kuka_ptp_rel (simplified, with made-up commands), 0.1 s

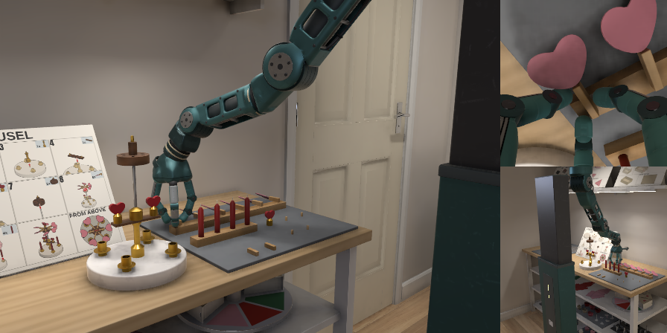R joints -21 32 39 15 -35 160, 545 194 841, -5 0 -100, -85 -53 5, 25, tips 0 -21 152, 17 10 152, -18 11 152. Torso joints 832. Base. Camera -368 689 1162, 77 -61 -18, -62 -78 0

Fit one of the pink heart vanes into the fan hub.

PTP_REL {A1 0.00, A2 0.10, A3 -0.21, A4 0.04, A5 0.10, A6 -0.05}
GRIP(22.9)
